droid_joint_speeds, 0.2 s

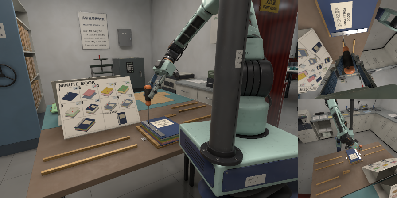R joints 27 31 40 107 22 62 -118, 414 197 214, -28 58 -76, -90 -43 1, 31. Torso joints 404. Base. Camera -381 355 411, 95 -18 -27, -20 -98 -3

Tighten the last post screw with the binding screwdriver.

[0.27, -0.31, 0.06, 0.48, 0.47, -0.45, 0.07, 1.00, 0.000, 0.000, 0.000, 0.00]
